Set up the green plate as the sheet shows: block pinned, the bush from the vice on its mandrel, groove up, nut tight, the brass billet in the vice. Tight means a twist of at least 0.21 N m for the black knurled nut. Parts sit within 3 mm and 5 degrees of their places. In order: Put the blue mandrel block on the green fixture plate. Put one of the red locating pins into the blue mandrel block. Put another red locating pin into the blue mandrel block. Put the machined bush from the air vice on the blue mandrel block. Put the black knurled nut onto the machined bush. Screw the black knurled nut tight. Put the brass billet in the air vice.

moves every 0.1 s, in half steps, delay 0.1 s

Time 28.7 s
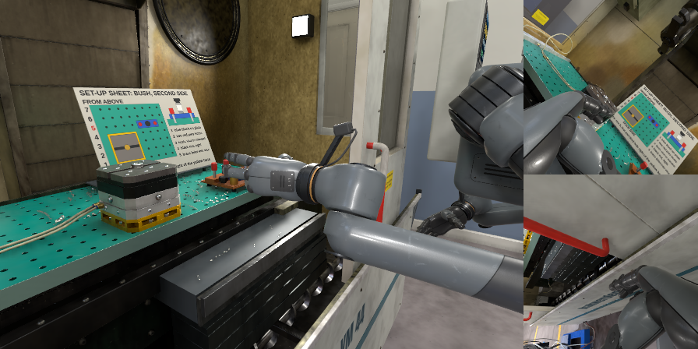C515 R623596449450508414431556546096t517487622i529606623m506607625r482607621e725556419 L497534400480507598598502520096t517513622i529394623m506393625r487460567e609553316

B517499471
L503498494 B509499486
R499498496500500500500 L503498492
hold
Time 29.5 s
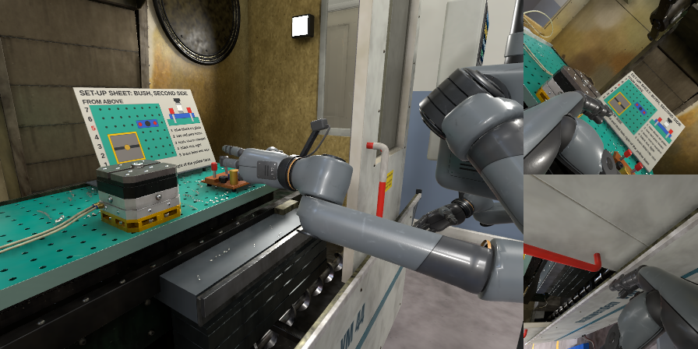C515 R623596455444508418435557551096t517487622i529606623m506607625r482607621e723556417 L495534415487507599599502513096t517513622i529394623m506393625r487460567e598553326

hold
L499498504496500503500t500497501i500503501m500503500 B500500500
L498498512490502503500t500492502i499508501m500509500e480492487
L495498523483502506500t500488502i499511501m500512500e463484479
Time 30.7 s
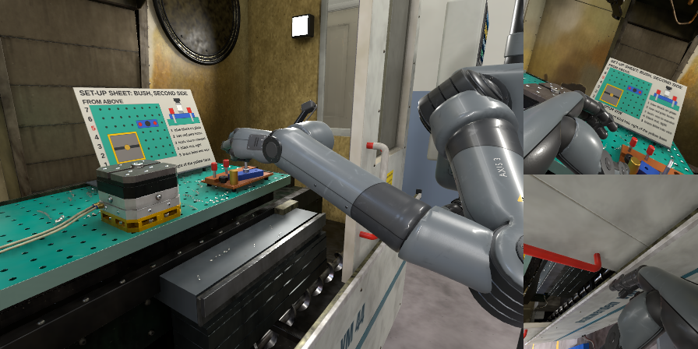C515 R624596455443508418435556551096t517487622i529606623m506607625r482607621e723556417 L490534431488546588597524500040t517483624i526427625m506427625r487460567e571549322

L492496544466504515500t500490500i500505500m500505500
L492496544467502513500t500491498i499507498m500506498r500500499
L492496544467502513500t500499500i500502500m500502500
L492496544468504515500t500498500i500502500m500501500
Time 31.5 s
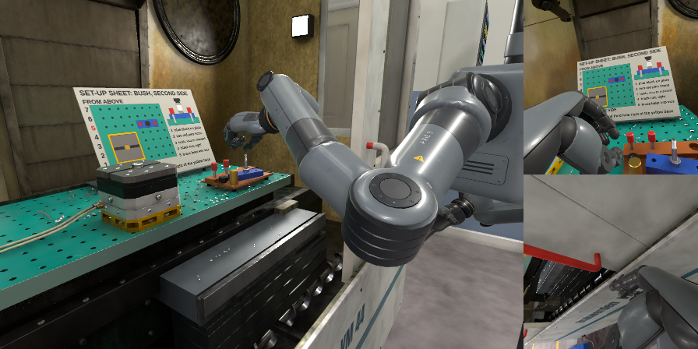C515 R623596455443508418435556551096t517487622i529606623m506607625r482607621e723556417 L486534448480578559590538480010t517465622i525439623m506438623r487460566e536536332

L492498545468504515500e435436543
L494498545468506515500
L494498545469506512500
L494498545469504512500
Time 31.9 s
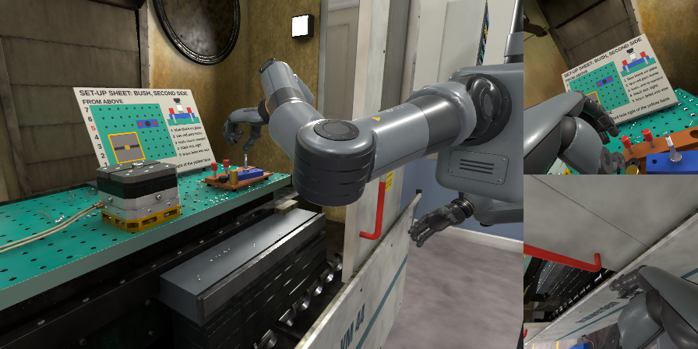C515 R623596455443508418435556551096t517487622i529606623m506607625r482607621e723556417 L483534458472589537584541465021t517472623i525434625m506434625r487460567e522522342

L492498544470504514500
L489498536472502514500
L492498531475502509500
L497500525483504506500
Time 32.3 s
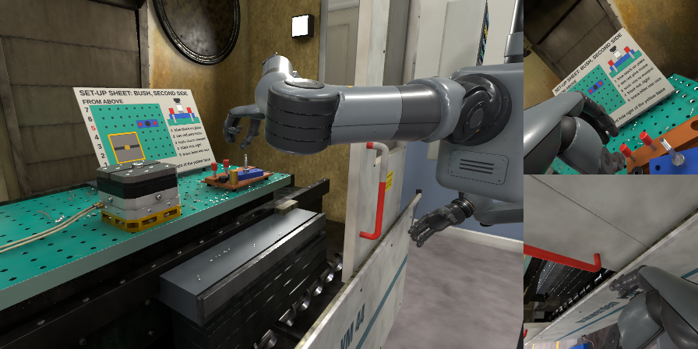C515 R624596455443508418435556551096t517487622i529606623m506607625r482607621e723556417 L481534465464591519580541456021t517472623i525434625m506434625r487460567e513509355

L498500516491502505500
L499500506496500503500
hold
hold
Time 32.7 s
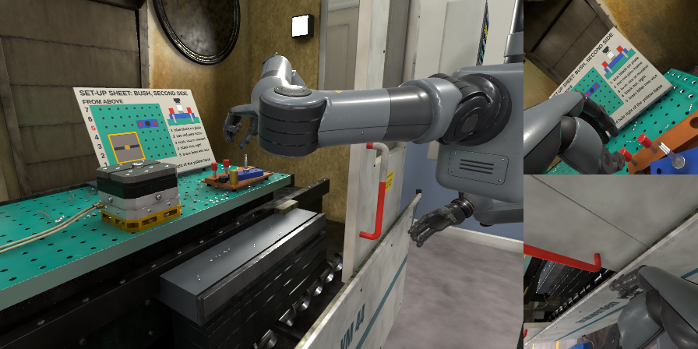C515 R623596455443508418435556551096t517487622i529606623m506607625r482607621e723556417 L481534469461591511578539451021t517472623i525434625m506434625r487460567e510511362

L505500507500506500500
L510500515500512500500
L518500526498520500500
L525500535498526500500
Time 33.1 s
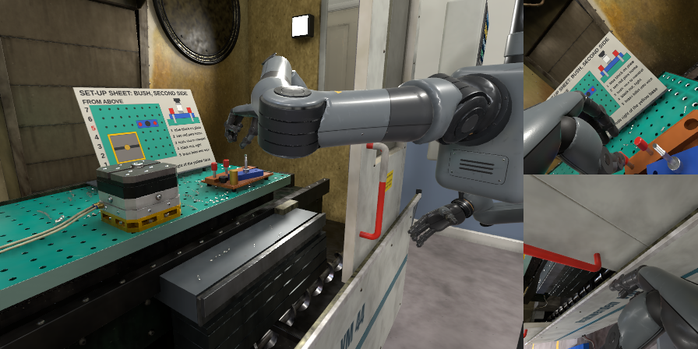C515 R623596455444508418435556551096t517487622i529606623m506607625r482607621e723556417 L482534471462591513575539446021t517472623i525434625m506434625r487460567e510511362

L525504535500528500500
L520514530500526500500
L512530516500516500500
L505544507
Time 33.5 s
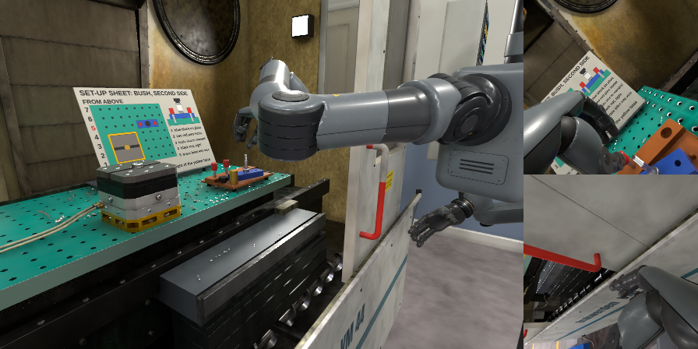C515 R624596455443508418435556551096t517487622i529606623m506607625r482607621e723556417 L487536478464592519563538432021t517472623i525434625m506434625r487460567e510512363

L503552504
L500552502
L500542500
L500532498
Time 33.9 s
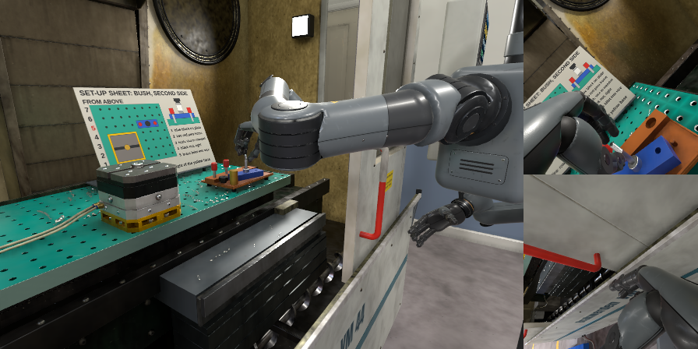C515 R623596455443508418435556551096t517487622i529606623m506607625r482607621e723556417 L487546479465592519562538432021t517472623i525434625m506434625r487460567e510516363

L500518500
hold
hold
hold
Lt500495500i500505500m500505500
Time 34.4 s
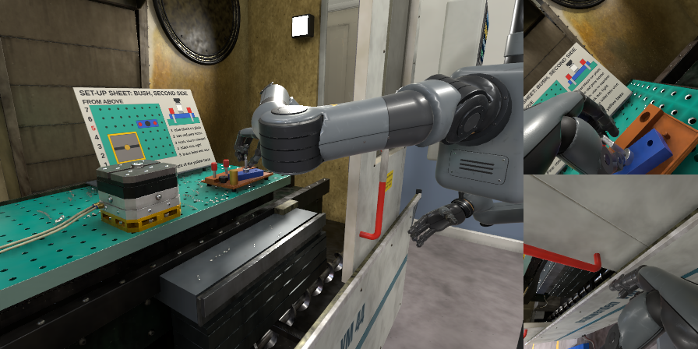C515 R624596455443508418435556551096t517487622i529606623m506607625r482607621e723556417 L487551479465592519562538432021t517472623i525434625m506434625r487460567e511518363

hold
Lt500495500i500505500m500505500
Lt500496500i500505500m500505500
Lt500496500i500505500m500505500
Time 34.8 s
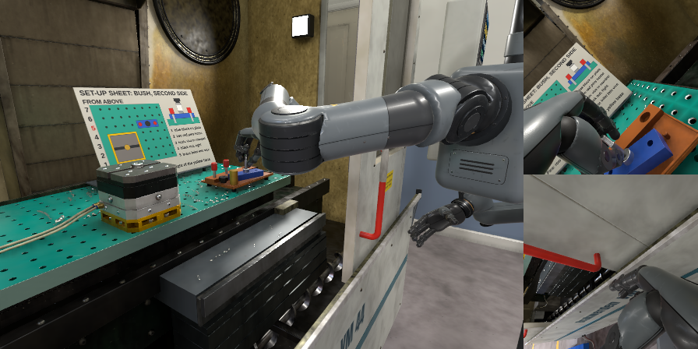C515 R624596455443508418435556551096t517487622i529606623m506607625r482607621e723556417 L487550479465592519562538432011t517467623i525439625m506440625r487460567e511518363

Lt500496500i500505500m500505500
Lt500496500i499505500m500505500
Lt500499500i500501500m500501500
Lt500495498i500503498m500502498r500500499
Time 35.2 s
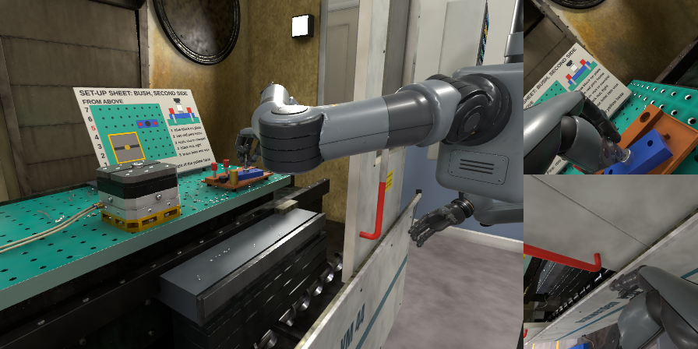C515 R624596455443508418435556551096t517487622i529606623m506607625r482607621e723556417 L487550479465592519562538432003t517464624i524444625m506445625r487460567e511518363

Lt501490496i500505497m500504497r500500497
Lt501487495i499507497m500505497
Lr500500497
L502494500r500500497
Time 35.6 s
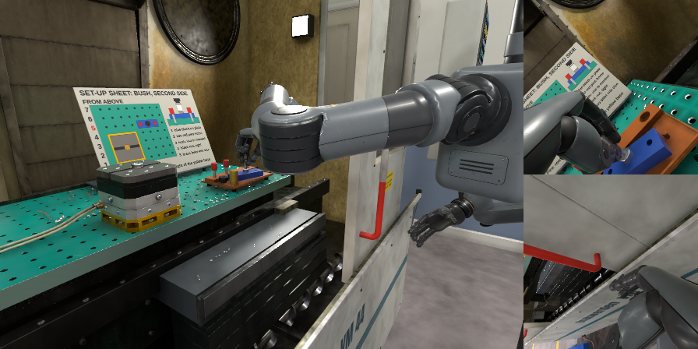C515 R623596455443508418435557551096t517487622i529606623m506607625r482607621e723556417 L487551479465592519562538432000t517462623i524444624m506447624r487460564e511518363

L502486500t501492498i500505499m500503499r500500497
L500470500r500500497
L500454500r500500497
L495434497500498500500t501490497i499506498m500504498
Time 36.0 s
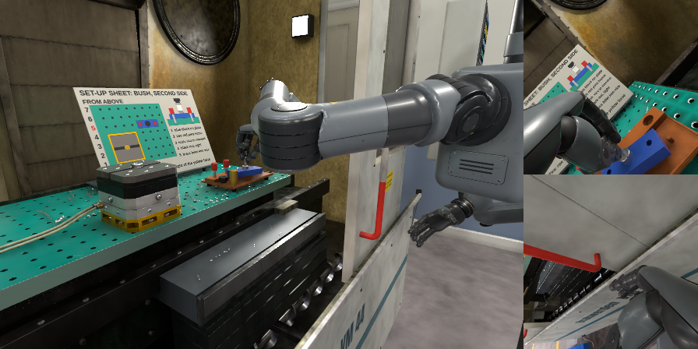C515 R623596455443508418435557551096t517487622i529606623m506607625r482607621e723556417 L487547479465592519562538432000t517462623i524445625m506447624r487460560e510516363

L489422493500496498500t501488496i499507497m500505498r500499498e497480506
L466432485498494498500t502487495i499508497m500505497
L431464469498490498500t502487495m500505497r500499499
L405486458498488498500t502486495i499508497m500506497r500499499
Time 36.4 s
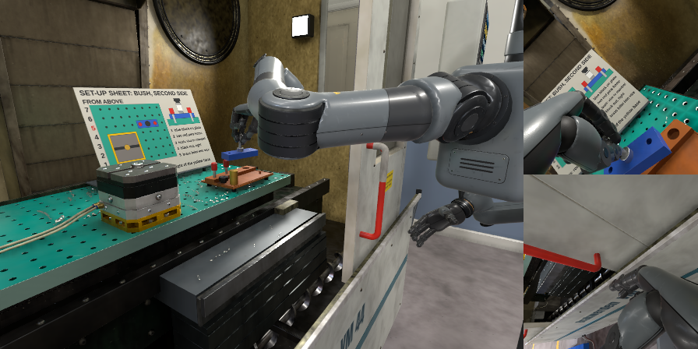C515 R624596455443508418435556551096t517487622i529606623m506607625r482607621e722555418 L482533476465592517565537434000t517461623i524445625m506447624r487459558e510512363

L399496455497488496500r500499499
L401496455498488498500
L401498457498488498500e501498492
L401496457500488498500e499506496
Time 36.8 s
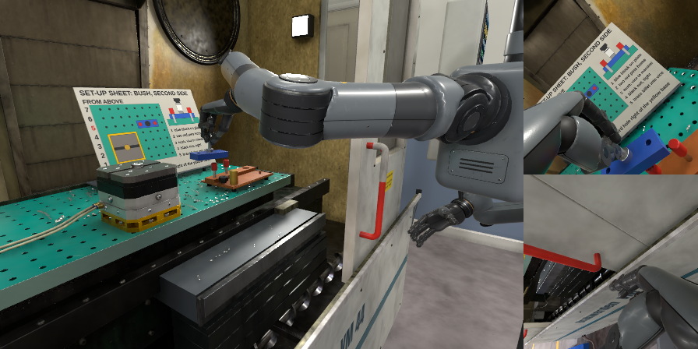C515 R623596455443508418435556551096t517487622i529606623m506607625r482607621e722556418 L460532466466593512572534439000t517461623i524445625m506448623r486458557e511507359

L401498457500488498500
L405500457498488498500
L414508461498488498500
L438522472498492500500
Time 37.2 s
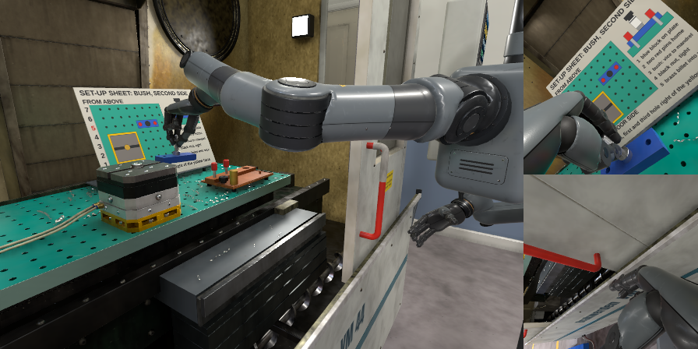C515 R623596455443508418435557551096t517487622i529606623m506607625r482607621e723556417 L438533457468594508578531446000t517461623i524445625m506448623r486458557e511508359

L470546486
L493560495500498502500
L500566498e503526495
L502558500e502528500
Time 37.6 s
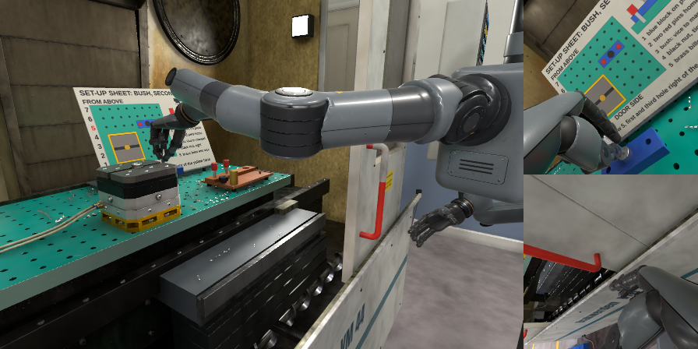C515 R623596455443508418435557551096t517487622i529606623m506607625r482607621e723556417 L432544454467594506579531448000t517461623i524445625m506448623r486458557e511511360

L502544500
L502524500
L502508500
hold
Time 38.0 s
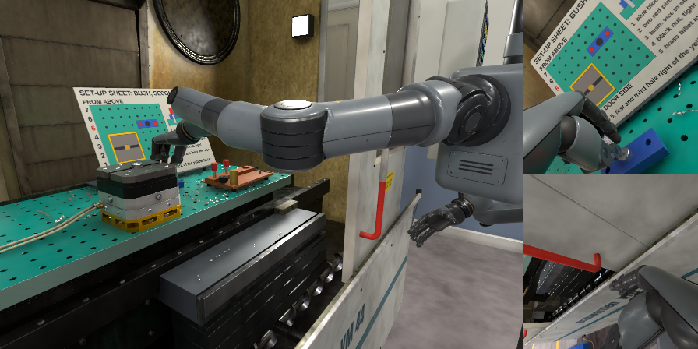C515 R623596455443508418435557551096t517487622i529606623m506607625r482607621e723556417 L432553453467594506579531448000t517461623i524445625m506449623r486458557e511516360

hold
hold
hold
hold
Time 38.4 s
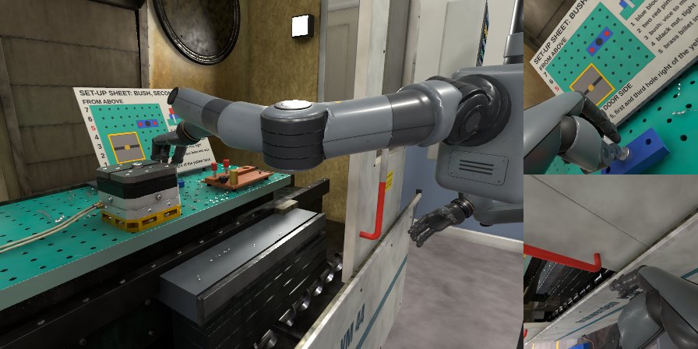C515 R623596455443508418435557551096t517487622i529606623m506607625r482607621e723556417 L432553454467594506579531448000t517461623i524445625m506449623r486458557e511516360

L502494500
hold
hold
hold
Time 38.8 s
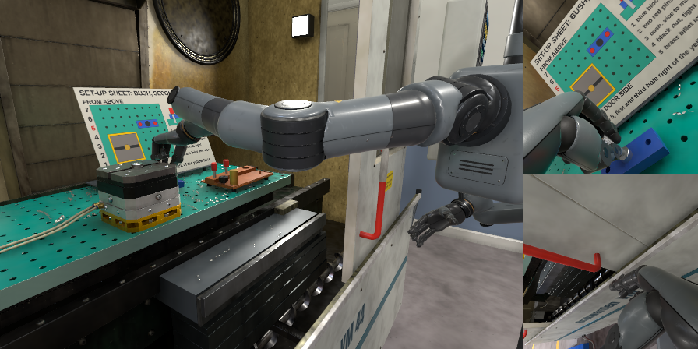C515 R623596455443508418435557551096t517487622i529606623m506607625r482607621e723556417 L432552454467594506579531448000t517461623i524445625m506449623r486458557e511516360

L502502498501502496500
L502504498503504492500
L501506496505504491500
L501506496505502493500
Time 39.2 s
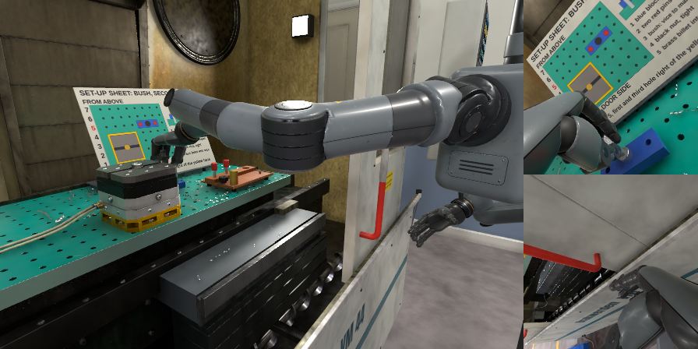C515 R623596455443508418435557551096t517487622i529606623m506607625r482607621e723556417 L432553453471595508580529447000t517461623i524445625m506449623r486458557e511516360

L502508498
L502506500
L502504500
hold
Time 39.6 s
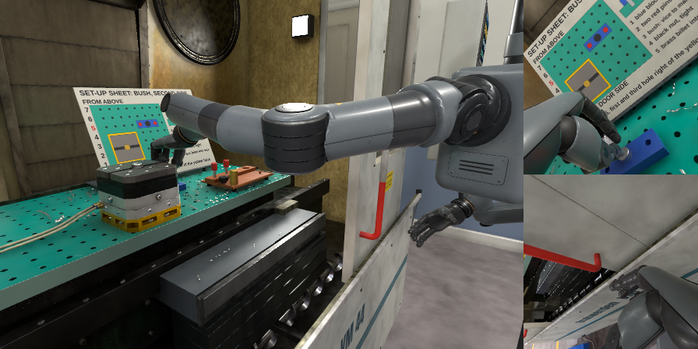C515 R623596455443508418435557551096t517487622i529606623m506607625r482607621e723556417 L433555453473596510580528447000t517461623i524445625m506449623r486458557e512517359

hold
hold
L500498500t501489496i499507497m500502498
Lt501499499i500499499m500494500r500501504
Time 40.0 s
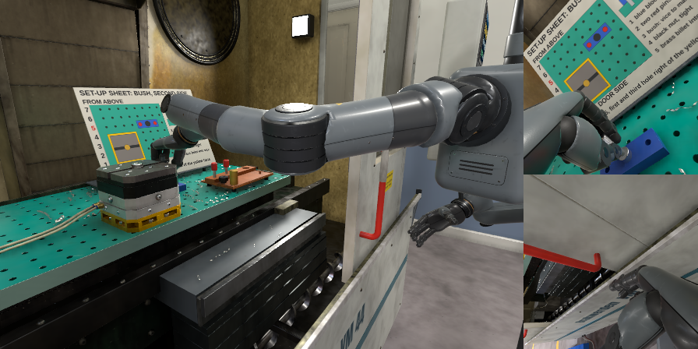C515 R623596455443508418435557551096t517487622i529606623m506607625r482607621e723556417 L433555453473596510580528447000t517461623i524445625m506449623r486458557e512517359

L502498500t500510501i501490500m500486502r500500507
L502498500t500514501i501488500m500485502r500500507
Lt500513501i501489500m500487501r500501505
Lt500506500i500495500m500495500r500502504
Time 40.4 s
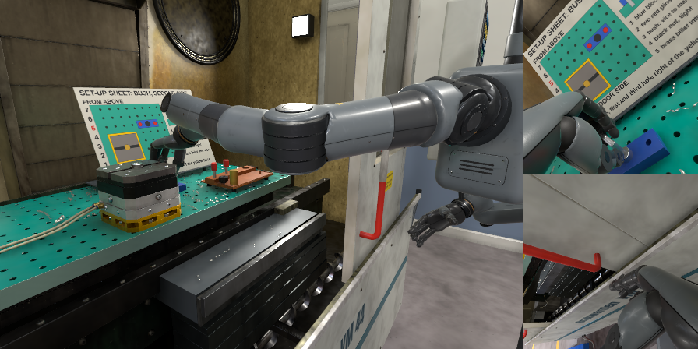C515 R624596455443508418435556551096t517487622i529606623m506607625r482607621e723556417 L433555453473596510580528447020t517471624i525434625m506435625r487458564e512517359

Li500499500
hold
L500492500498500498500
L500480500
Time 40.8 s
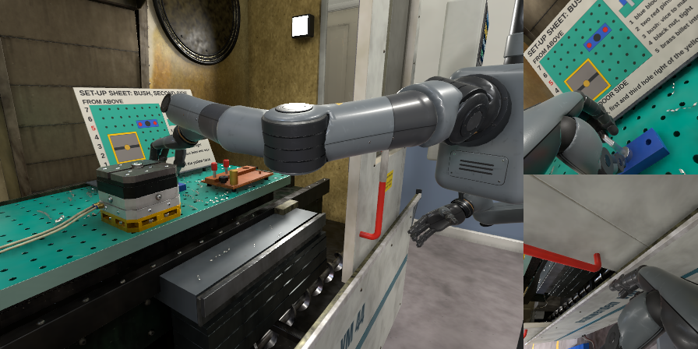C515 R623596455443508418435557551096t517487622i529606623m506607625r482607621e723556417 L433555453473596510580528447026t517474623i525431624m506432624r487460567e512517359

L506460503494502499500
L515442508490502499500
L535438521486502500500
L561452536486502498500
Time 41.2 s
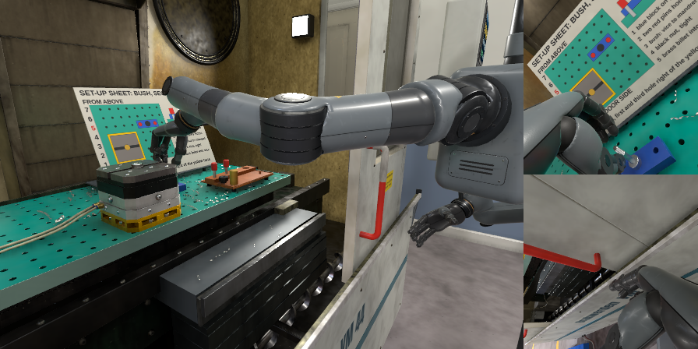C515 R623596455444508418435556551096t517487622i529606623m506607625r482607621e723556417 L435545454474596505580524445026t517474623i525432624m506432624r487460567e511513361

L581470543486502498500
L587488547486502498500e492502527
L585498545488502498500e491510536
L576502540490502497500e492512533
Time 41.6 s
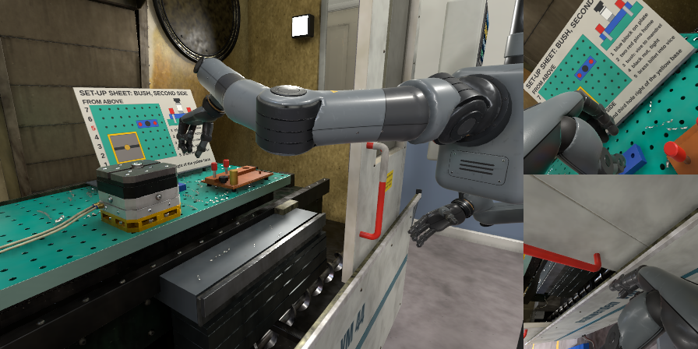C515 R624596455443508418435556551096t517487622i529606623m506607625r482607621e723556417 L452540463475597495579517441026t517474623i525432624m506432624r487460567e509511366

L559500532492502497500
L539500523494502499500
L522500511
L509500505
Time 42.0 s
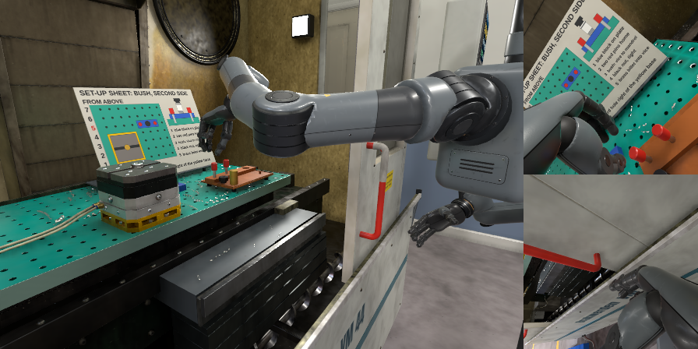C515 R624596455443508418435556551096t517487622i529606623m506607625r482607621e723556417 L464540470476596490578513439026t517474623i525432624m506432624r487460567e508512372

L502500500
hold
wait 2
L500502500
hold
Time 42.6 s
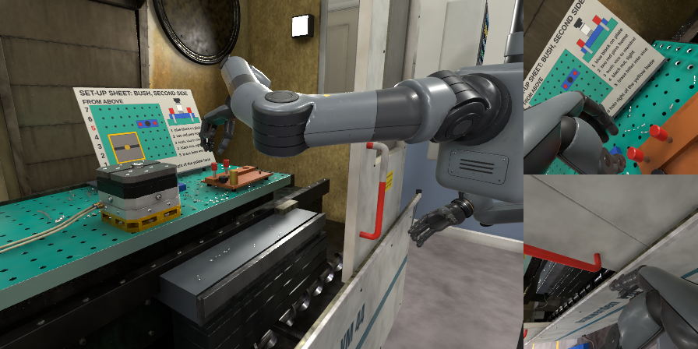C515 R623596455443508418435556551096t517487622i529606623m506607625r482607621e723556418 L464540470476597490578513439026t517474623i525432624m506432624r487460567e508512372

L500502500
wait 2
L500500500
L500502500
L500512500
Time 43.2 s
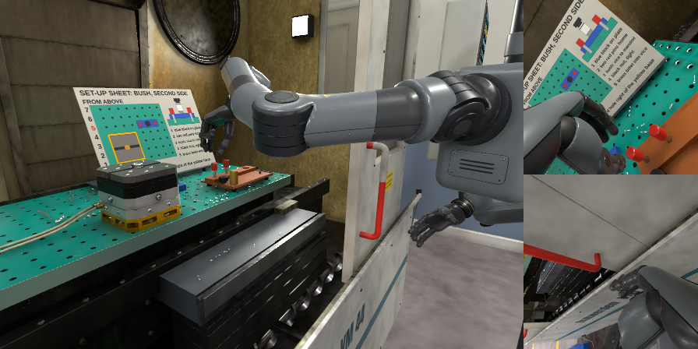C515 R624596455444508418435556551096t517487622i529606623m506607625r482607621e723556417 L464540470476597490578513439026t517474623i525432624m506432624r487460567e508513372

L500524500
L500536500
L500542500
L500538500
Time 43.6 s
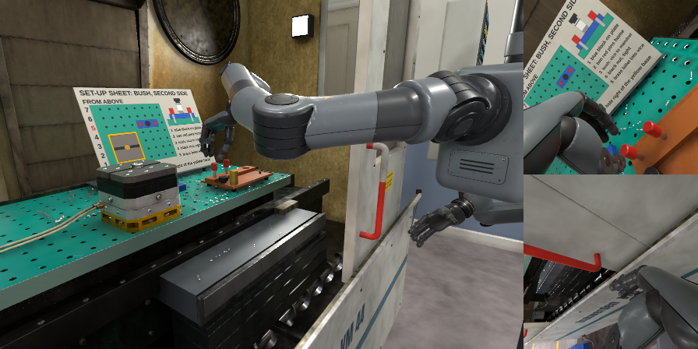C515 R624596455443508418435556551096t517487622i529606623m506607625r482607621e723556417 L464545470476597490578513439026t517474623i525432624m506432624r487460567e508514372

L500528500
L500514500
L500504500
hold
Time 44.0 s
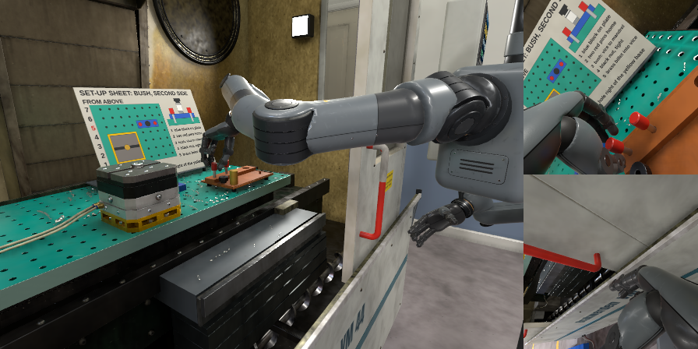C515 R623596455443508418435556551096t517487622i529606623m506607625r482607621e723556417 L464552469476597490578513439026t517474623i525432624m506432624r487460567e508516371

hold
Lt500495500i500504500m500505500
hold
Li500504500m500505500
Lt500496500i500504500m500505500
Li500504500m500505500
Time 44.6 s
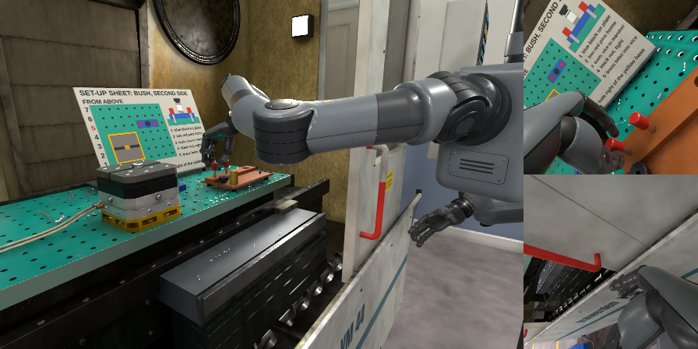C515 R623596455443508418435556551096t517487622i529606623m506607625r482607621e723556417 L464552469476597490578513439017t517470623i525435624m506436625r487460567e508516371

Lt500497500i500505500m500505500
Lt500501500i500505500m500501500
Lt500497499i500501499m500501499
Lt501490497i500502499m500504498r500499498
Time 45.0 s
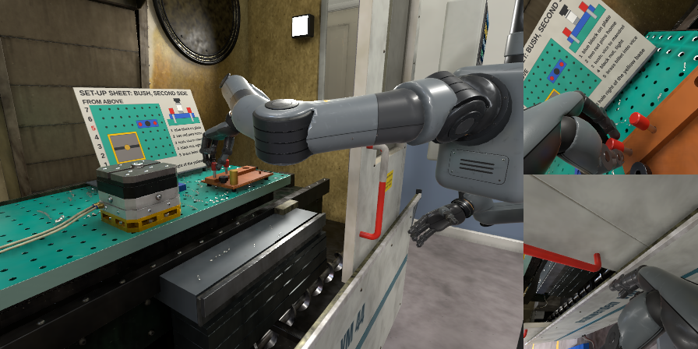C515 R624596455443508418435556551096t517487622i529606623m506607625r482607621e723556417 L464551469476597490578513439012t517469624i525439625m506441625r487460567e508516371

Lt501487497i500503499m500505498r500500497
L500492500t501489497i500504499r500500497
L500480500i500506498m500506498r500500497
L487470496498500500500r500500497
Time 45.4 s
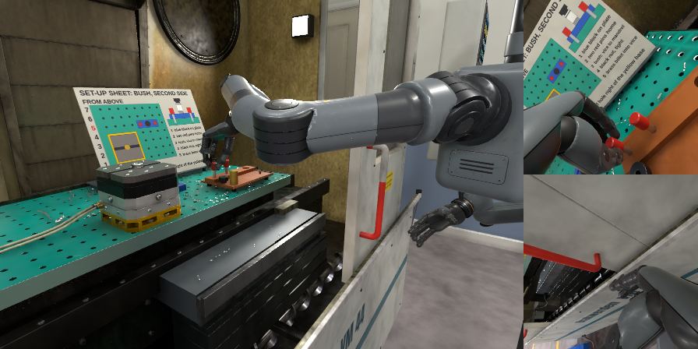C515 R623596455443508418435557551096t517487622i529606623m506607625r482607621e723556417 L464551469476597490578513439010t517466623i525439625m506441625r487460564e508515371

L464468491498500498500t500490497r500500497
L437474482t501489496r500500497
L412488474500500498500r500500497e499502506
L405500473500500498500t501488496i500506498m500506497
